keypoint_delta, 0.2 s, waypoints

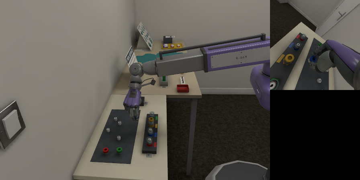R -29 582 844, -1 100 1, -26 0 -97, 19, tips 15 30 122, 24 64 123, 6 64 123, -8 29 65, -17 31 57. Base. Camera 671, -3 46 89, 100 6 0

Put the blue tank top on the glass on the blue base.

R528500476486500485518500514t501515495i499492498m500491496r500500498l501500501 B500500500
